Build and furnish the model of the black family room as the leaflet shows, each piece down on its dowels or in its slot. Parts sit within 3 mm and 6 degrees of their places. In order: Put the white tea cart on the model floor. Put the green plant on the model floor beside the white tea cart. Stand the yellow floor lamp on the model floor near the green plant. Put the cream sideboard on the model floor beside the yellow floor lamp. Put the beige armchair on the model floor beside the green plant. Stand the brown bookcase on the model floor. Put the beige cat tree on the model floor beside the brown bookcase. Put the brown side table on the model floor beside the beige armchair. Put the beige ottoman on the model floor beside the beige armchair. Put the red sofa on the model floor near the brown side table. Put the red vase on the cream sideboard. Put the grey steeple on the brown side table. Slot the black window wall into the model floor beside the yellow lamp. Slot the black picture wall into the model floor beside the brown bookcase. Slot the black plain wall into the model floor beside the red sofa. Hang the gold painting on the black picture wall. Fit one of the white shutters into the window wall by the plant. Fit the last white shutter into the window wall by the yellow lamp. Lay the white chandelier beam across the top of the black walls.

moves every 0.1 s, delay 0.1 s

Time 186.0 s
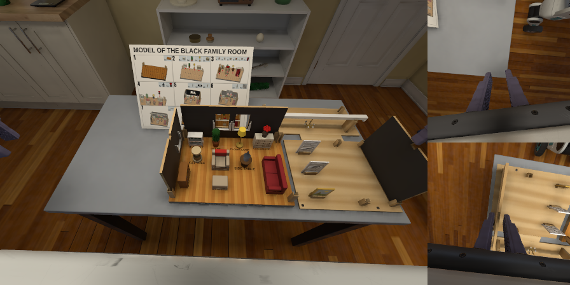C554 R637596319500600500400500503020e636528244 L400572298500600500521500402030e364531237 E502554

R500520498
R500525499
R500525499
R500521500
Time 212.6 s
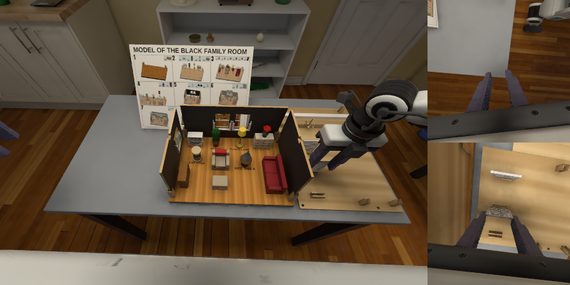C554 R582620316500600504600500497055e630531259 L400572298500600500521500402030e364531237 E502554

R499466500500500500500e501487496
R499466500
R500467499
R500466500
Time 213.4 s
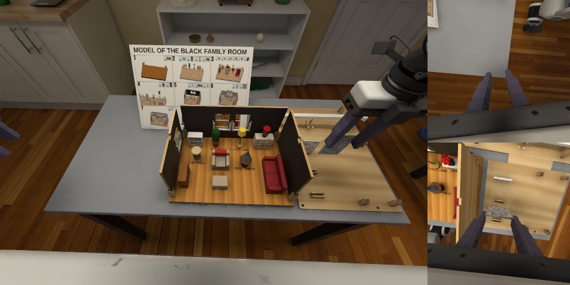C554 R581592315500600504600501497055e631524256 L400573298500600500521500402030e364531237 E502554

R499466500e497487501
R493464503e493483507
R484465507e488482515
R468479515e480481527
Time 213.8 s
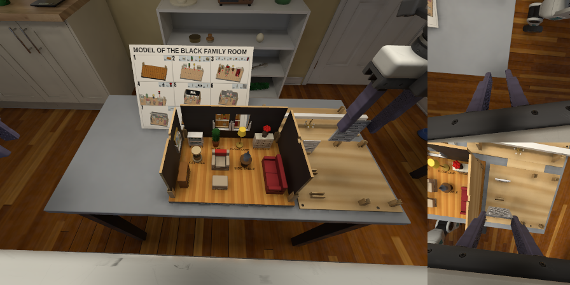C554 R579574316500600504600501497055e628516259 L400572298500600500521500402030e364531238 E502554

R453496521
R446509525
R444515525
R444517525
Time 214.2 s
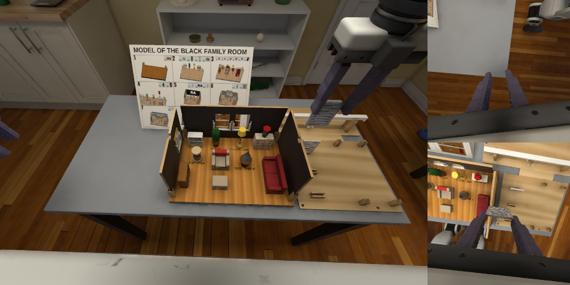C554 R562573324501600503600500497055e618511272 L400573298500600500521500402030e364531237 E502554

R444517525
R444517526e453500532
R444517526
R445517525
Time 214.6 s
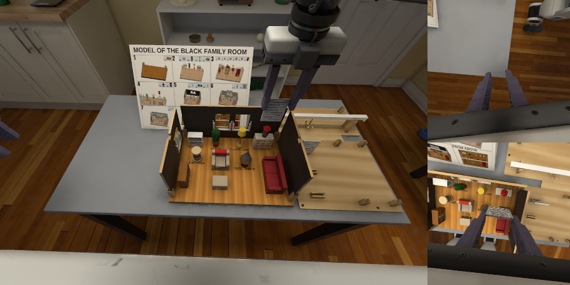C554 R537580335500600503600500497055e597511289 L400572298500600500521500402030e364531237 E502554

R448517524
R454516522
R461517519
R475521513
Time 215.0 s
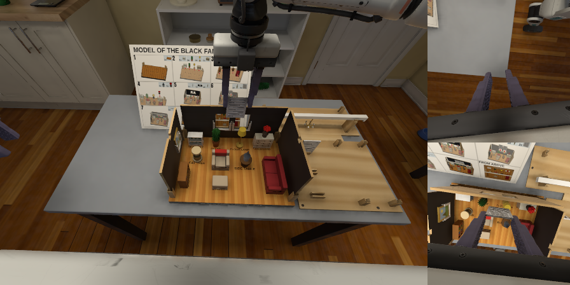C554 R514587344500600502600500497055e574516298 L400572298500600500521500402030e364531237 E502554

R488522507
R497515503
hold
hold
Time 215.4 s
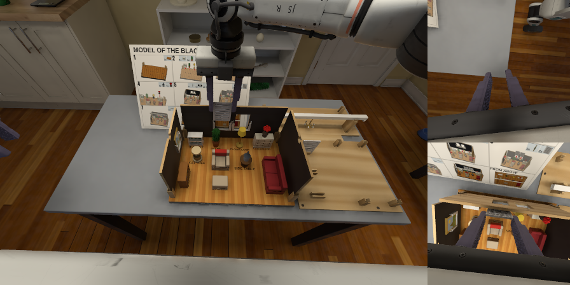C554 R507595348500600504600500497055e566521300 L400572298500600500521500402030e364531237 E502554

hold
hold
R501501501501500500500
R501502502502500500500
R501502502503500499500
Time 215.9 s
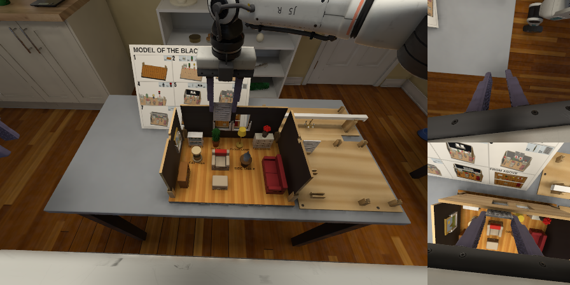C554 R507595348500600505600500497055e567521300 L400572298500600500521500402030e364531237 E502554

R501502502
R501503502502499500500
R500504501
R500505500501500500500
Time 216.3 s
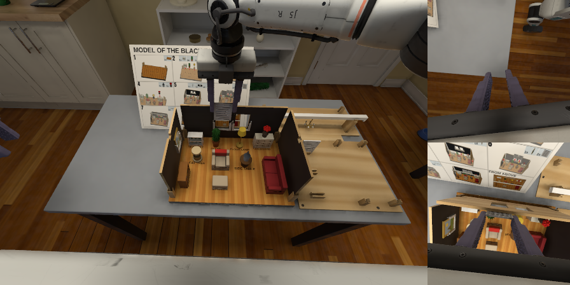C554 R508596349500600508600500498055e568521300 L400572298500600500521500402030e364531237 E502554

R500505500
R500505500
R500506500
R500506501
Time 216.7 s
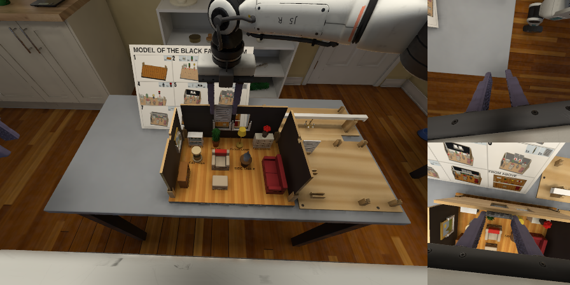C554 R508599349500600509600500498055e568522300 L400572298500600500521500402030e364531237 E502554

R500506501499500500500
R500505500
R500506500499500500500
R500506500498500500500
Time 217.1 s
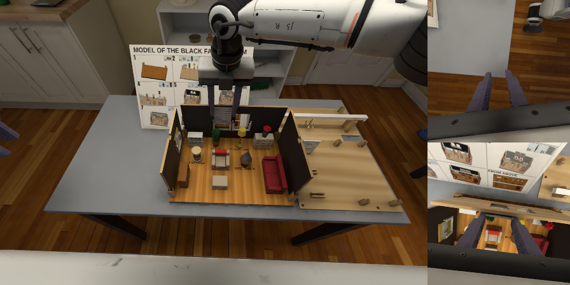C554 R508601349500600508600500498055e568523300 L400572298500600500521500402030e364531237 E502554

R500505500
R500505501499500500500
R500506501
R500506500
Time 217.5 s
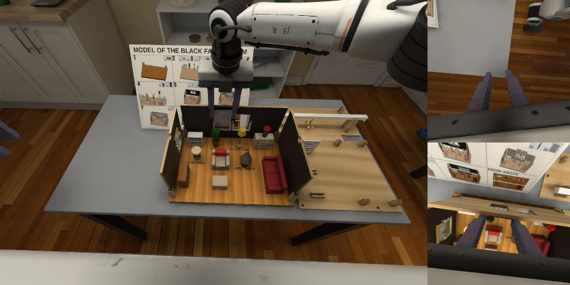C554 R508604350500600505600500498055e566526301 L400572298500600500521500402030e364531237 E502554

R500505500
R500505500499500500500
R500506500
R500504500
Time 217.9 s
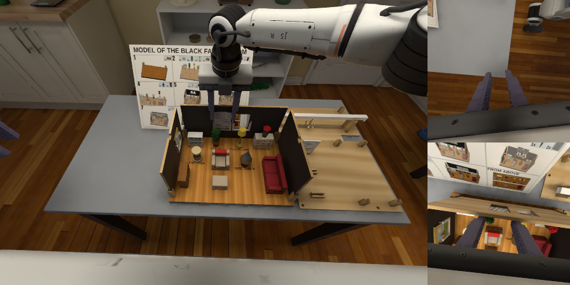C554 R508606350500600505600500498055e566527301 L400572298500600500521500402030e364531238 E502554

hold
hold
R500500500500500500510
R500500500500500500509
hold
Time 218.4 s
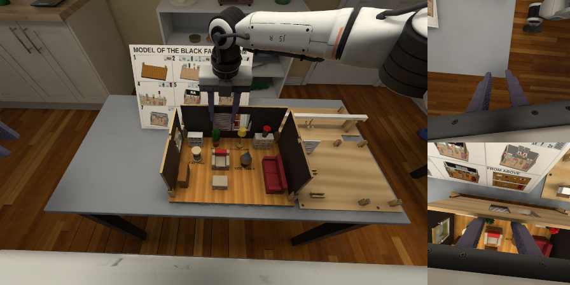C554 R508607350500600504600500498055e566527301 L400572298500600500521500402030e364531237 E502554

hold
R500497499
R500486496
R504476493
